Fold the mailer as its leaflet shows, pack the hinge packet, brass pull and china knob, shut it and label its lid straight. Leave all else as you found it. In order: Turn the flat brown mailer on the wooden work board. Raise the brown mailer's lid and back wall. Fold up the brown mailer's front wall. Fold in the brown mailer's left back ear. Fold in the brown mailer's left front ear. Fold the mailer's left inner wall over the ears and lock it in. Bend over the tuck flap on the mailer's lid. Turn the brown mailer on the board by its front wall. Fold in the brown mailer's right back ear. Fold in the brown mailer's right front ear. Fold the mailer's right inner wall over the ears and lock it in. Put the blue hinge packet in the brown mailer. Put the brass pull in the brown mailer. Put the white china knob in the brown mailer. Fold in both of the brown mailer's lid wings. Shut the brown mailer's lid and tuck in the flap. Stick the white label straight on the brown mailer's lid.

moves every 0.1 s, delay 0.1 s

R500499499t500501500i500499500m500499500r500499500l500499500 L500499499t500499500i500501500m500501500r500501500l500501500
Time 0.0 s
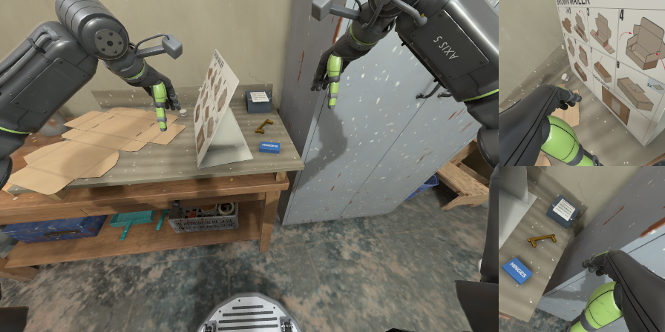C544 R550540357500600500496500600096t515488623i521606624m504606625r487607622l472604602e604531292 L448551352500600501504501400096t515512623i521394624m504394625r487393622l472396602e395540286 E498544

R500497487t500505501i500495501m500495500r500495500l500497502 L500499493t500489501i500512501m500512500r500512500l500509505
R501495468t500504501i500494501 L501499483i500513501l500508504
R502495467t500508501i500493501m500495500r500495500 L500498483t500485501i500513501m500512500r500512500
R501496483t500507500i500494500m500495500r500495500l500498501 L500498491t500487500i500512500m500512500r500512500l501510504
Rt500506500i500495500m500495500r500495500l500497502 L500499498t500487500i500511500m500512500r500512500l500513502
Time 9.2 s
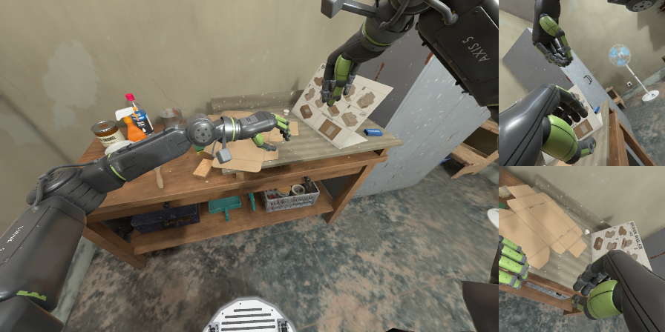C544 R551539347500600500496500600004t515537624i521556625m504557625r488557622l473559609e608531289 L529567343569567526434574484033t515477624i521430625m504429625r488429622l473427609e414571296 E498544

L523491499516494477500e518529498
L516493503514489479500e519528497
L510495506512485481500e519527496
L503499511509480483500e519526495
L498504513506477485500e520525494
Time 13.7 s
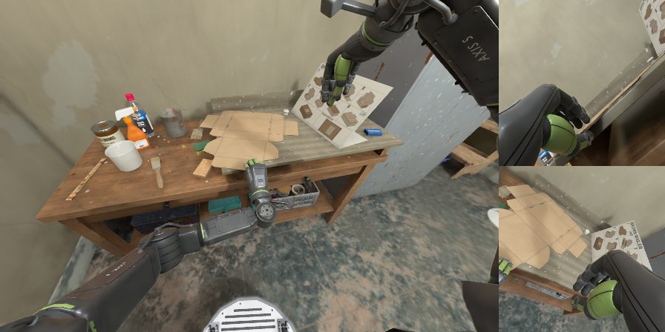C544 R551539347500600500496500600004t515537624i521556625m504557625r488557622l473559609e608531289 L509619368478551583496585447008t515466625i521443626m504443626r488441622l472441610e448607283 E498544

Lt500497500i500506500m500506500r500506500l500506500
Lt500499499i500502499m500501499r500507500l500505500
Lt501484494i499508496m500503498
Lt503470487i499515493m500506496
Lt505464481i499520490m500509495
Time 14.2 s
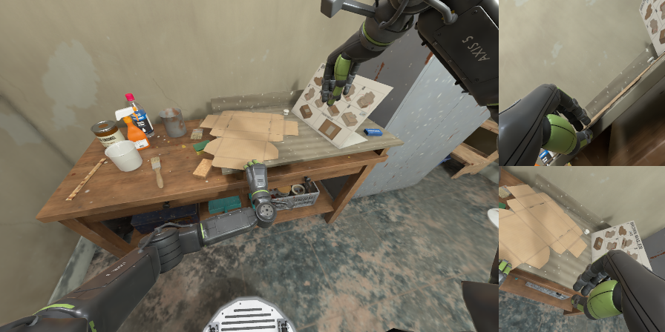C544 R551539347500600500496500600004t515537624i521556625m504557625r488557622l473559609e608531289 L509619368478550583496585448001t515461623i521445625m504446625r488449622l472448610e448607283 E498544

L499498499t505468483m501510495
L499496499i499520490r501506497l500501500
L499494499t505469484
L500491499m501511494e499495505
L499490499
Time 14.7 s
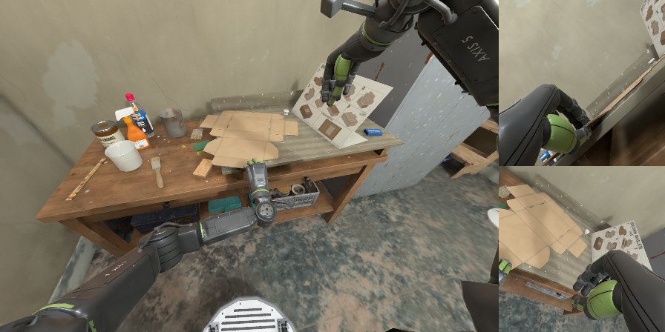C544 R551539347500600500496500600004t515537624i521556625m504557625r488557622l473559609e608531289 L509616368478550584495585448000t515460623i520446625m505446625r488450622l472449610e447606284 E498544

L499490499
L499491499
L499494499
L499496499
hold
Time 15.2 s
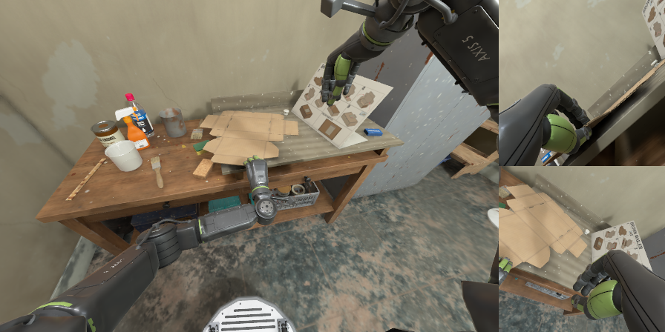C544 R551539347500600500496500600004t515537624i521556625m504557625r488557622l473559609e608531289 L509613368478550584495585448000t515460623i520446625m505446625r488450622l472449610e446605285 E498544

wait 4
L499498498
hold
hold
L497499498
L491499493500502499500
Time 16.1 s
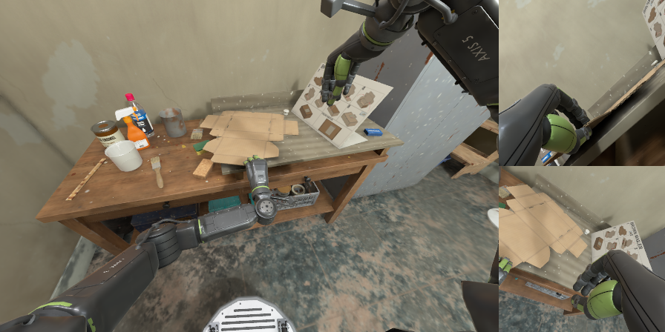C544 R551539347500600500496500600004t515537624i521556625m504557625r488557622l473559609e608531289 L509613367478550584495585448000t515460623i520446625m505446625r488450622l472449610e446605285 E498544

L484499488500505499500
L481499486499506500500
L481499485499506500500t504470485i499519492m499511494r501506497
L481499485500506499500
L481498486500506499500
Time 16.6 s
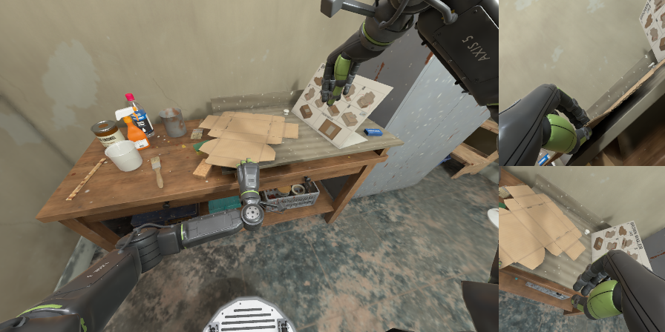C544 R551539347500600500496500600004t515537624i521556625m504557625r488557622l473559609e608531289 L501613361486550585490585448000t515460623i521446625m504447624r488450621l472449610e430607281 E498544

L480498486500506500500e468494493
L477499484500507500500t504469484i498518491m502509495
L472499483500508499500
L468499481499510499500
L465499481499511500500
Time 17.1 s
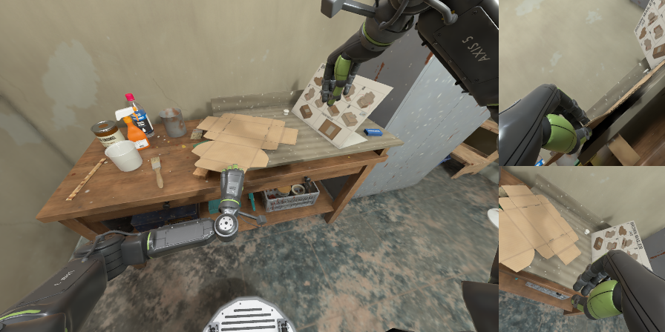C544 R551539347500600500496500600004t515537624i521556625m504557625r488557622l473559609e608531289 L489613353498550587484585450000t515460623i519447625m504448624r488451621l472449610e409602274 E498544

L462499482500512500500t504469484i501519491r501504498
L460499483500513500500
L458499484500514499500e453465470
L457499487500515499500
L456498490500516499500
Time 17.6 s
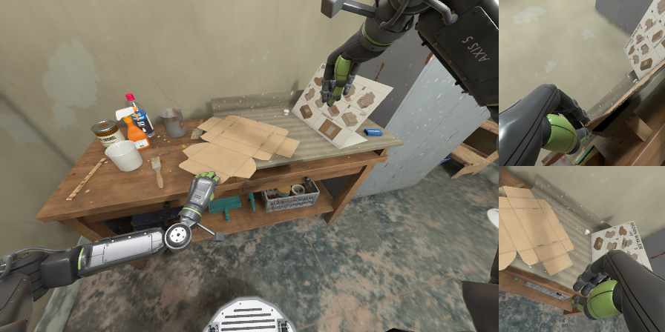C544 R551539347500600500496500600004t515537624i521556625m504557625r488557622l473559609e608531289 L468612344519550585472585456000t515460623i521447625m504448624r488451621l472449610e383586258 E498544

L455498492500517499500
L457499495499517499500
L459499499499516500500
L461499501499516500500
L466500503499516499500
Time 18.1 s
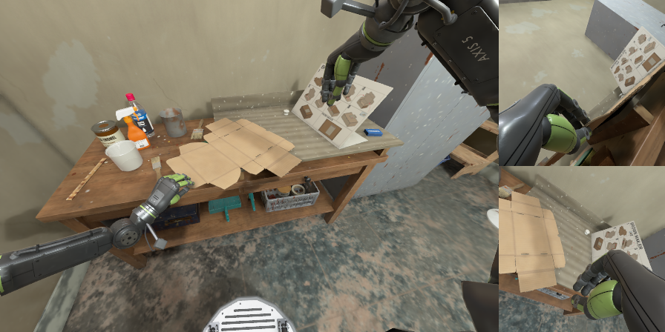C544 R551539347500600500496500600004t515537624i521556625m504557625r488557622l473559609e608531289 L445612341543550575459585467000t516460623i521447625m504448624r488451621l472449610e373571247 E498544

L472500505499515499500
L478499506499513500500
L481499506499512500500t502470484r500503499
L483499506499510500500e504496515
L486499506499509500500
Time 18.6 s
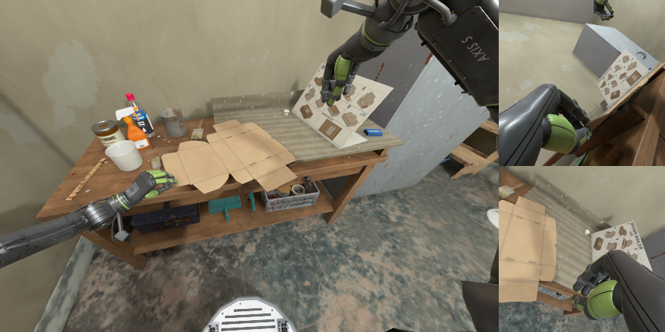C544 R551539347500600500496500600004t515537624i521556625m504557625r488557622l473559609e608531289 L432613344560550562453585478000t516460623i521447625m504448624r488451621l472449610e374568252 E498544

L487498507499509500500
L488499507499508500500r501505498
L492499504499505500500
L498499500
hold
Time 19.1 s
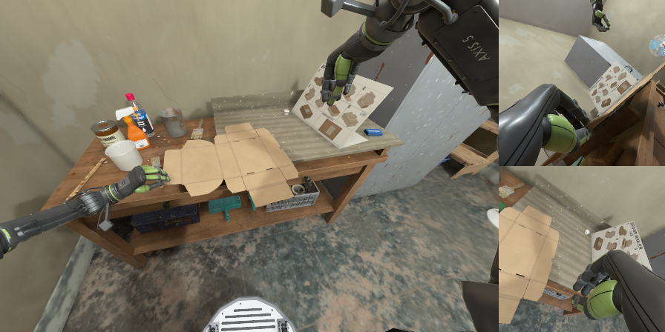C544 R551538347500600500496500600004t515537624i521556625m504557625r488557622l473559609e608531289 L426613347568550553450585483000t515460623i521447625m504448624r487451621l472449610e377568258 E498544

hold
hold
hold
L501499500
L502499501
hold
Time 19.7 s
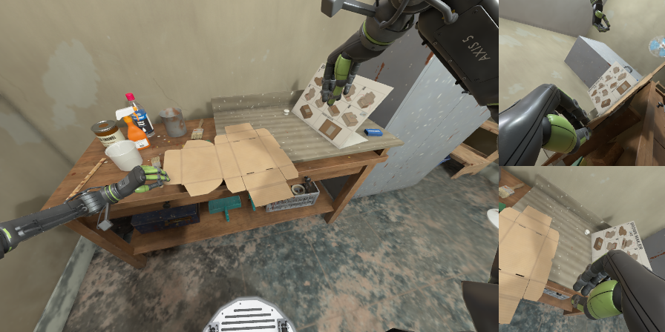C544 R551538347500600500496500600004t515537624i521556625m504557625r488557622l473559609e608531289 L426613347568550554451585483000t515460623i521447625m504448624r487451621l472449610e377569259 E498544

hold
L501498499
hold
L500499500
L498499501500502500500
L496499503500504500500
L494499504500506501500
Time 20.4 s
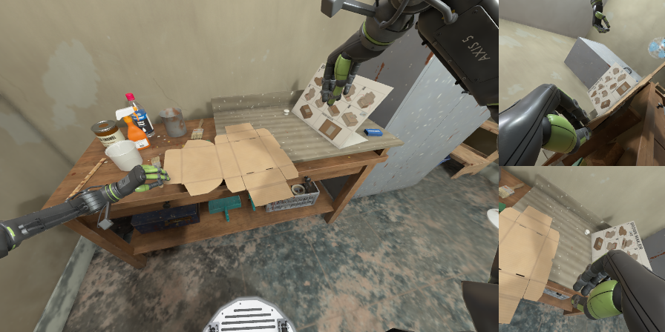C544 R551538347500600500496500600004t515537624i521556625m504557625r488557622l473559609e608531289 L425612348570549552450586485000t515460623i521447625m504448624r487451621l472449610e378569261 E498544

L494499505499507501500
L494499506499507500500
L495499506499507500500
L496499506499507501500
L497499505500506501500
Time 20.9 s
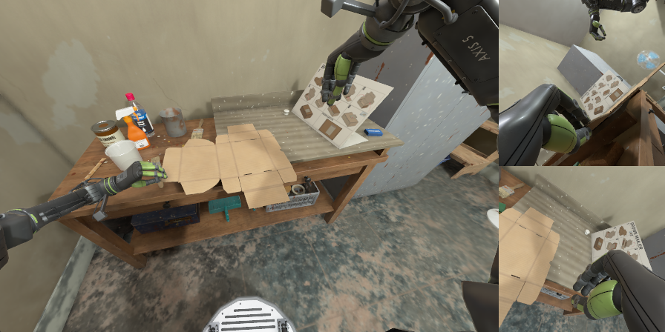C544 R551538347500600500496500600004t515537624i521556625m504557625r488557622l473559609e608531289 L422613352575550542448585491000t515461623i521447625m504448624r487452621l472449610e384572270 E498544

L498499504500505500500
L499499502499503500500
hold
Lt502470485i499519490
hold
hold
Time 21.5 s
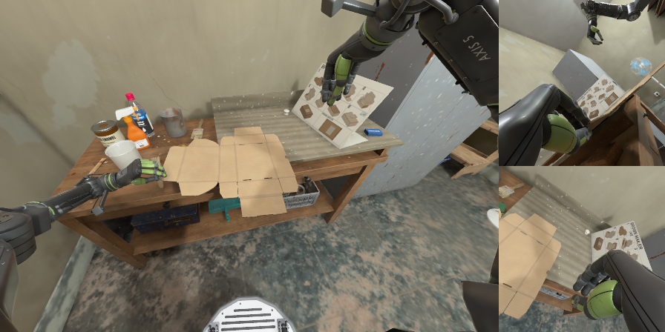C544 R551538347500600500496500600004t515537624i521556625m504557625r488557622l473559609e608531289 L421613353578550539448585494000t515461623i520447625m504448624r487451621l472449610e388574274 E498544

L500501500t501484494i500510496m501505498r501502499
L500504499t501500500i501500500m501500500r500501500
L500505498t500502500i501498500m500498500r500498500l500498500
L499505498t500503500i500496500m499496500r500496500l500495500
L499505498t499509500i500489500m499488501r500483500l500485500
L498504498t499511500i500488500m500488501l500486500
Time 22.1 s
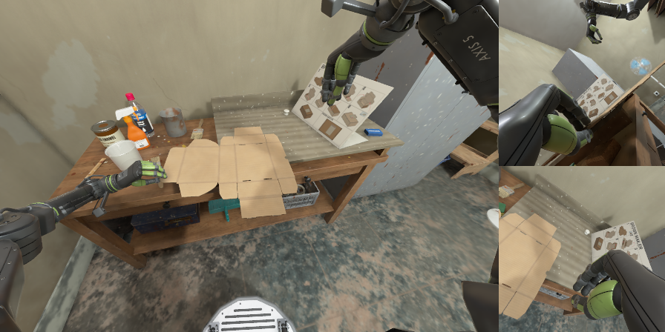C544 R551538347500600500496500600004t515537624i521556625m504557625r488557622l473559609e608531289 L420615353577550539448585494006t515465624i520443625m504445624r487448621l472446610e390576275 E498544

L491502494t500508500i500492500l500491500
L483501490t500503500r500495500l501494500
L478500487
L479496487t500493500i501504500m500504500r500504500l500506500
L484480487t500495500l500506500
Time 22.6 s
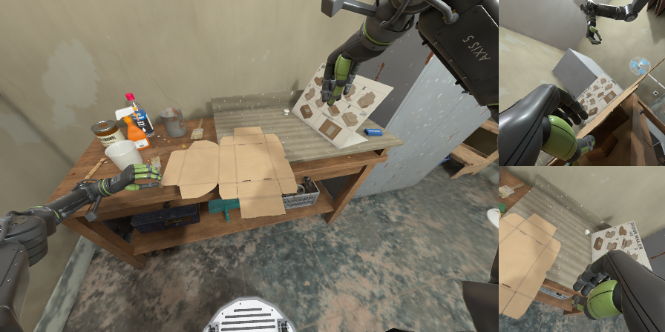C544 R551538347500600500496500600004t515537624i521556625m504557625r488557622l473559609e608531289 L412617349577550539448585493025t515473624i520434625m504434625r487433621l473431610e390578274 E498544

L491464486t500495500i500504500m500504500l500506499
L495453486t500497500i500504500m500504500r500505500l500504499
L499449487t500497500i500504500m500504500e477465472
L500448488t500497500i500504500m500504500r500504500l500502500
L500448488t500497500i500504500m500503500
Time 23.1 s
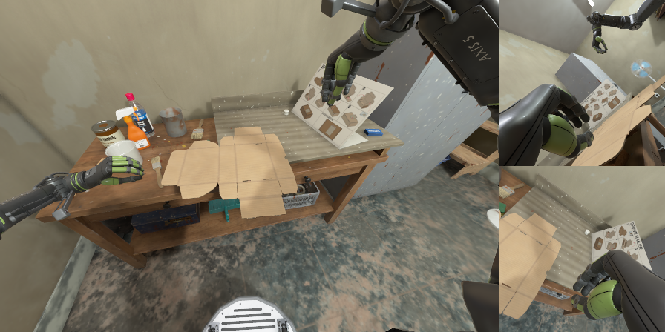C544 R551539347500600500496500600004t515537624i521556625m504557625r488557622l473559609e609531289 L408596342577550539448585494011t515466624i521440625m504441625r487441621l472440609e376562259 E498544

L500448488t500501500i500501500m500499500
L500451488t501493498i500504499m500502499r500501500
L500470492t500498500i500501500m500501500
L501489497t501493498i500504499m500502500
Lt501487495i499507497m500504499
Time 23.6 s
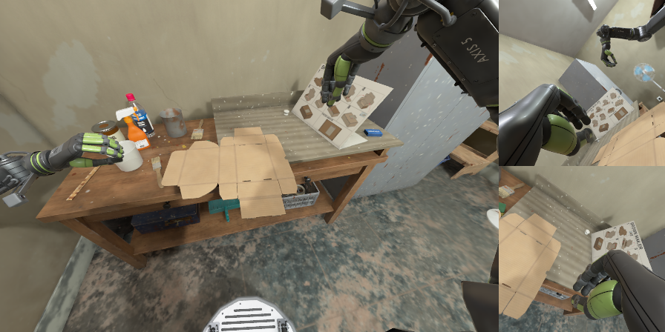C544 R551539347500600500496500600004t515537624i521556625m504557625r488557622l473559609e608531289 L408575337577551539448585493003t516462623i521444625m504444625r487443621l472441609e372555250 E498544

Lt499503501i500499500m500499500
Lt500499500i500501500m500501500 B500499501
Lt500503502i500499501m500498501 B501496507
Lt501495498i500503499m500501499 B502488518
Lt500504502i500498501m500499501 B503479532
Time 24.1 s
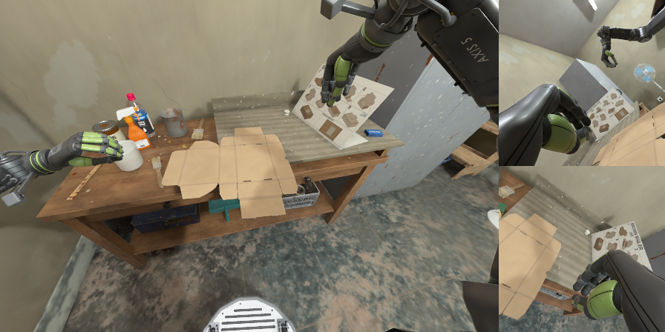C544 R551539347500600500496500600004t515537624i521556625m504557625r488557622l473559609e610531290 L408575337577550539448585494000t515459623i521446625m504444625r487443621l472441609e373555249 E498544

B504471545
Lm500499501 B506465555
B507460563
B508456569
B509454573
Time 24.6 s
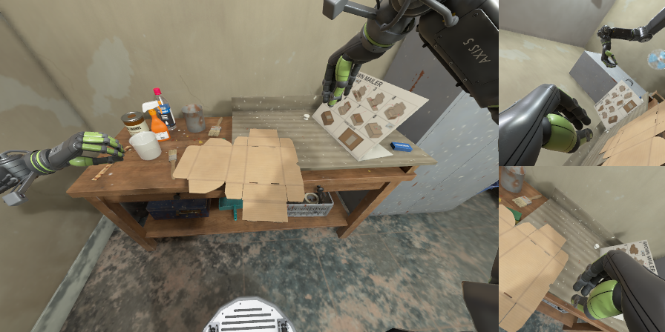C544 R551539347500600500496500600004t515537624i521556625m504557625r488557622l473559609e609532293 L408575337577550539448585494004t515463625i521444626m504444625r487443621l472441609e374555247 E498544

B510453575
L501499499 B509454574
B508456570
B507461563
B506466554
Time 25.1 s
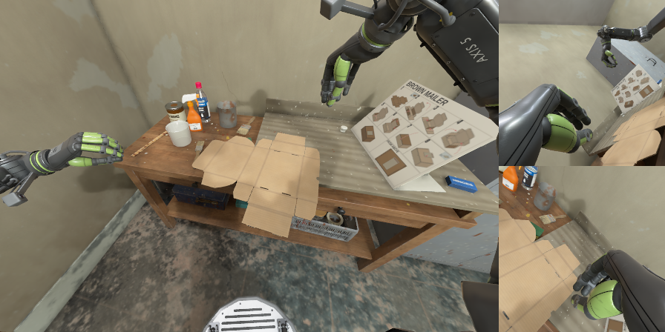C544 R551539347500600500496500600004t515537624i521556625m504557625r488557622l473559609e608531292 L407575337577550539448585493004t515463625i521444626m504444625r487443621l472441609e373555248 E498544

B505472544
B504480532
B502488519
hold
hold
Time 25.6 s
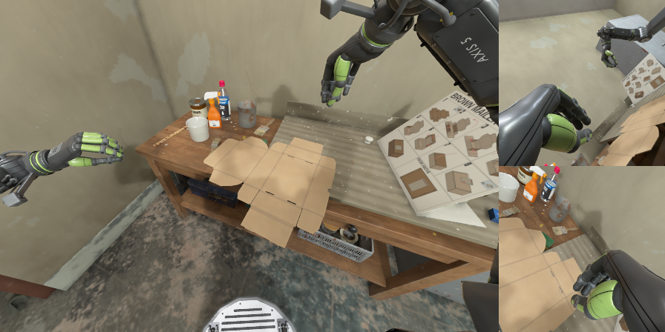C544 R551539347500600500496500600004t515537624i521556625m504557625r488557622l473559609e608531289 L408575337577550539448585493004t515463625i521444626m504444625r487443621l472441609e371555249 E498544

hold
hold
hold
hold
hold
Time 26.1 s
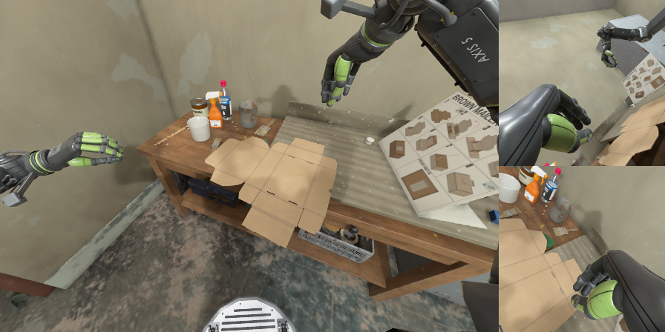C544 R551539347500600500496500600004t515537624i521556625m504557625r488557622l473559609e609531289 L408575337577550539448585494004t515463625i521444626m504444625r487443621l472441609e372555250 E498544

hold
hold
hold
R500500499500499501500
R496502499499498503500
R492504498498498505500
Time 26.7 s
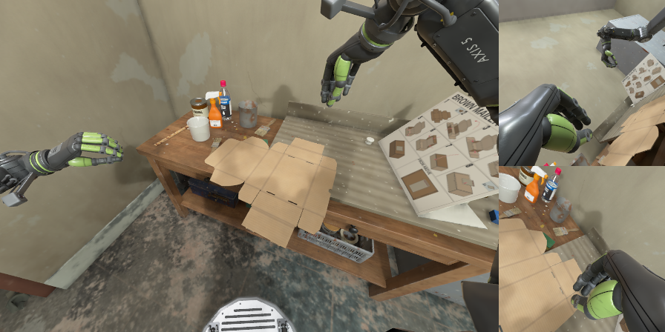C544 R550539347499600499495500600004t515537624i521556625m504557625r488557622l473559609e609532289 L408575337577550539448585494004t515463625i521444626m504444625r487443621l472441609e372555250 E498544

R487506497497496508500
R482508495496494511500
R478509494494494513500e500507502
R474508492493493516500e501507501
R470507490492493519500e501512502
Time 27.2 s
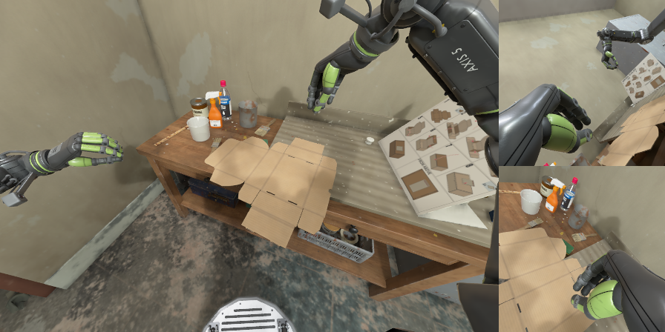C544 R539543345481598490485507599004t515537624i521556625m504557625r488557622l473559609e609536290 L408575337577550539448585494004t515463625i521444626m504444625r487443621l472441609e372555250 E498544

R468505488491493522500e501517503
R466502486489493525500e500516503
R466497484486494527500e501518502
R467491483484495530500e501521502
R470484484482496533500e501521501
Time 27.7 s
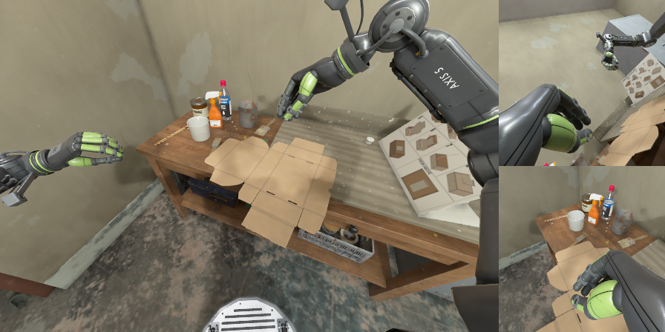C544 R519544337443575466467517593004t515537624i521556625m504557625r488557622l473559609e609545292 L408575337577550539448585494004t515463625i521444626m504444625r487443621l472441609e372555250 E498544

R474479486479498535500e502523500
R481472491476500536500e500525500
R488467497473501537500e500525499
R497466504470502537500e501526497
R506467511468504536500e501526496
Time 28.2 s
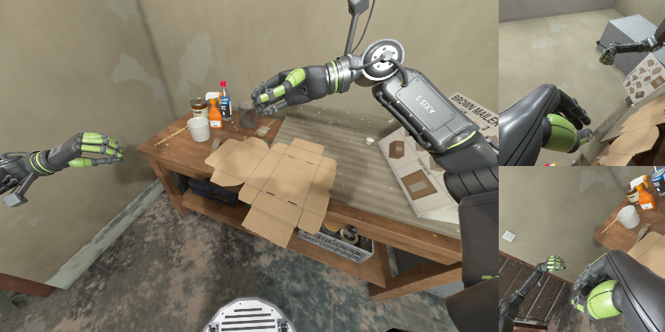C544 R506527332415505447450528582004t515537624i521556625m504557625r488557622l473559609e609559291 L408576337577550539448585494004t515463625i521444626m504444625r487443621l472441609e372555250 E498544

R513471518466504535500e502525494
R519478523464503534500e502521494
R523487528463503531500e502521493
R525497532461502529500e501521493
R525506534460501527500e500521493
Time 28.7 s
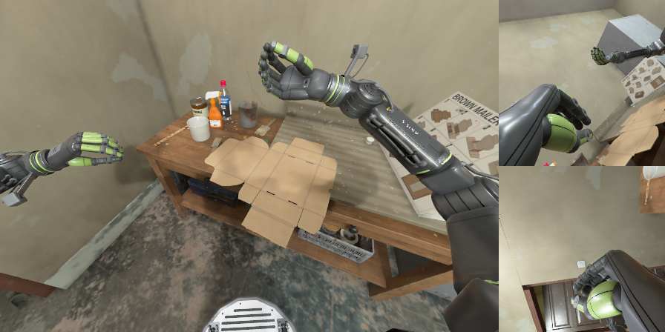C544 R516512346435427478433541561004t515537624i521556625m504557625r488557622l473559609e611570288 L408575337577550539448585494004t515463625i521444626m504444625r487443621l472441609e372555250 E498544

R525517537459501525500e500520492
R525528538458501524500e500519492
R524540537457501523500e501519490
R521552533456501521500e500519490
R517559527456500520500e501517489
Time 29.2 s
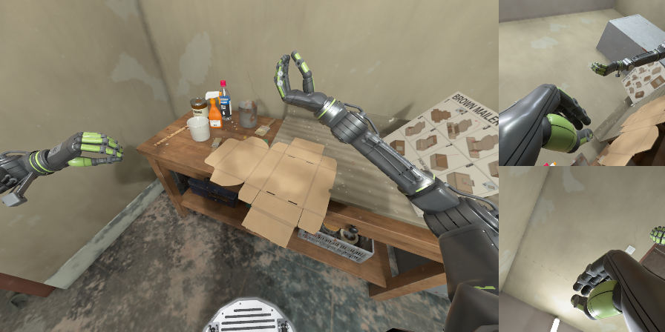C544 R530528369474416547414542528004t515537624i521556625m504557625r488557622l473559609e611580282 L408575337577550539448585493004t515463625i521444626m504444625r487443621l472441609e372555250 E498544

R513567521455499519500
R510570513456499517500
R510570507456499518500e500515489
R513565502457499520500e500515489
R516558499458500521500e500514489
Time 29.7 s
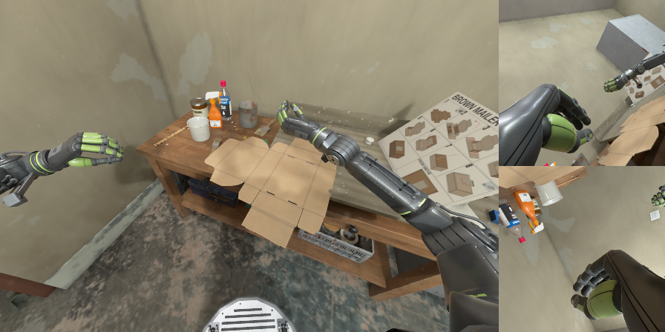C544 R537568380493475597402519498004t515537624i521556625m504557625r488557622l473559609e612589276 L408575337577550539448585494004t515463625i521444626m504444625r487443621l472441609e372555250 E498544

R520549496460502523500e500512489
R522541493462503525500e500511489
R523534491464503525500e500511488
R521528488467502525500e500510489
R517521486470502525500e500509489
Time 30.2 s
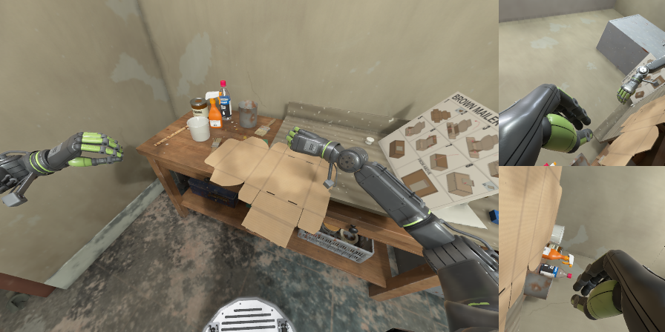C544 R548595377491544590404473503004t515537624i521556625m504557625r488557622l473559609e612595269 L408575337577550539448585494004t515463625i521444626m504444625r487443621l472441609e372555250 E498544

R515515484473501524500e500508490
R513510483476500523500e501507490
R511506483478499521500e501506491
R510503484481499519500e500506492
R509500486484499517500
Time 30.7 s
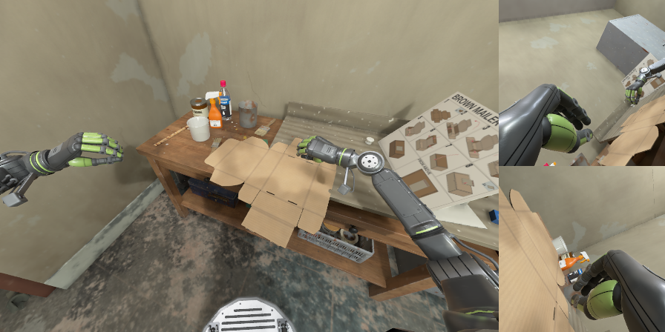C544 R554603367465571561423441525004t515537624i521556625m504557625r488557622l473559609e612599264 L408575337577550539448585494004t515463625i521444626m504444625r487443621l472441609e372555250 E498544

R508498487487499516500
R507496488489499513500
R506497490491498511500
R506497492493498509500
R504497494495499506500
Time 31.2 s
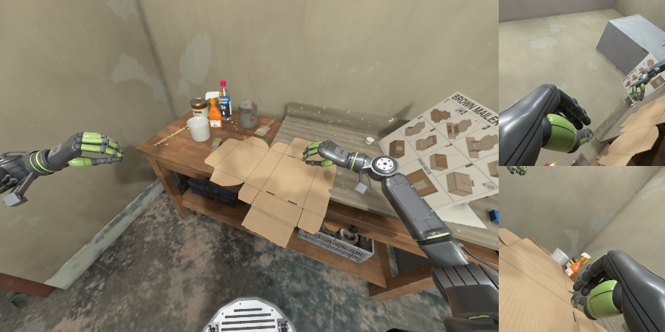C544 R557602360445571544440430537004t515537624i521556625m504557625r488557622l473559609e613600260 L408575337577550539448585494004t515463625i521444626m504444625r487443621l472441609e372555250 E498544

R503497496497500504500
hold
hold
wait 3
R501499498
R501498498
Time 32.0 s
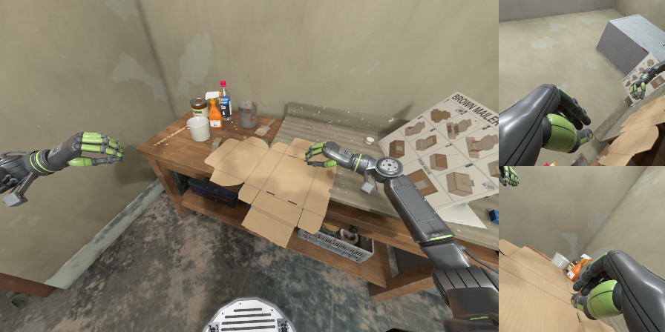C544 R558601359441570541443428540004t515537624i521556625m504557625r488557622l473559609e613600260 L408575337577550539448585494004t515463625i521444626m504444625r487443621l472441609e372555250 E498544

hold
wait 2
L501499499
L504501501499500500500
L508503504497499500500
L513506507494498500500
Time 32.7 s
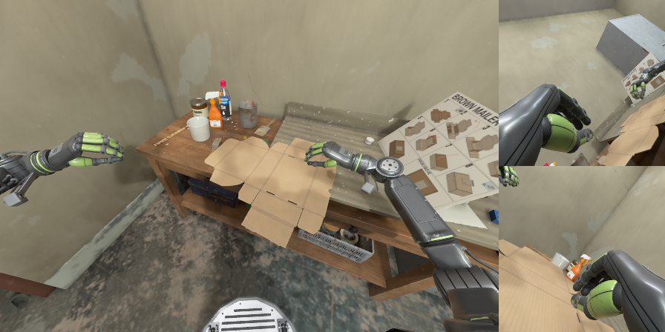C544 R558601359441570541443428540004t515537624i521556625m504557625r488557622l473559609e613600260 L409576338577551538448585492004t515463625i521444626m504444625r487443621l472441609e372555251 E498544

L517510509492497499500
L522513511491496499500e502508503
L526515513489496499500e503510505
L529517513487495498500e503510506
L534519514486494498500e503509505
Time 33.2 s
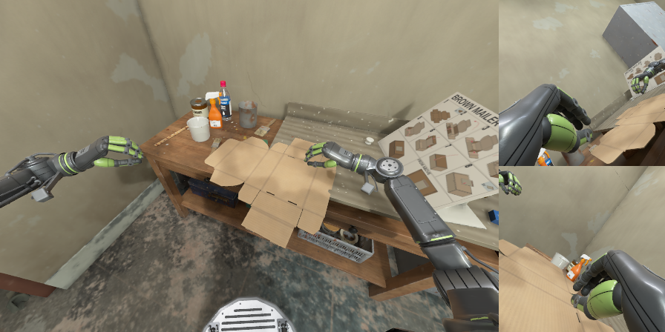C544 R558602359441570541443428540004t515537624i521556625m504557625r488557622l473559609e613600260 L420584344576555533451583474004t515463625i521444626m504444625r487443621l472441609e373560253 E498544

L537521513485493498500e504512507
L539521511484492497500e504513505
L540523509483490496500e504514504
L541523507483490496500e505517505
L541520505483489495500e506518505
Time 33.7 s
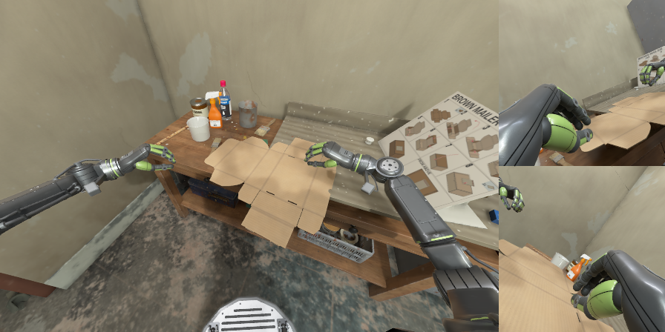C544 R558601359441570541443428540004t515537624i521556625m504557625r488557622l473559609e613600260 L441596350575560526462573443004t515463625i521444626m504444625r487443621l472441609e376566257 E498544

L540518502483488494500e506519503
L538516499484486494500e506521500
L535514497485485493500e507522500
L530510495485485492500e507521499
L526507493485484491500
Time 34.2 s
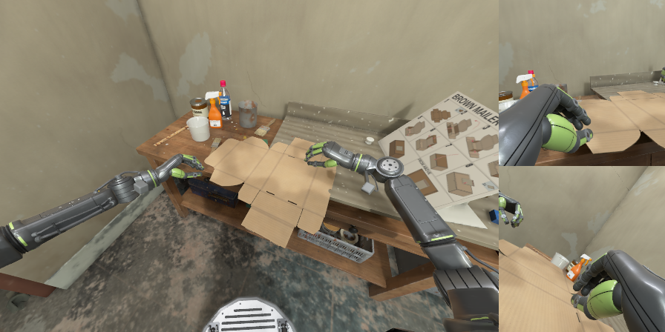C544 R558601359441570541443428540004t515537624i521556625m504557625r488557622l473559609e613600260 L461605351577559526487553416004t515463625i521444626m504444625r487443621l472441609e379578257 E498544

L521504492486483490500
L516503490487483490500e508523494
L511500490489483490500e508521493
L507498489490482490500e508520493
L502497489491483490500
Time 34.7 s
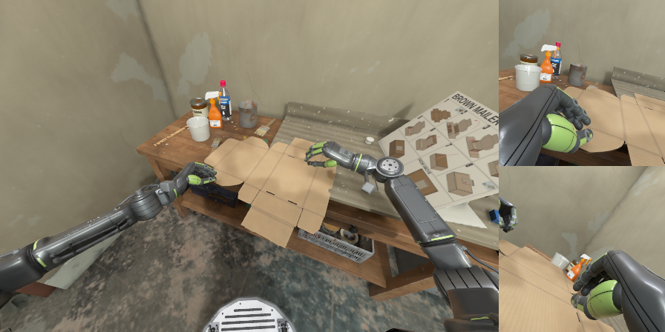C544 R558601359441569541443428540004t515537624i521556625m504557625r488557622l473559609e613600260 L471607346578551537524530408004t515463625i521444626m504444625r487443621l472441609e383589254 E498544

L499497488491484490500
L496496488492484490500
L494496489494486491500
L493496490495488492500
L493497491495489494500
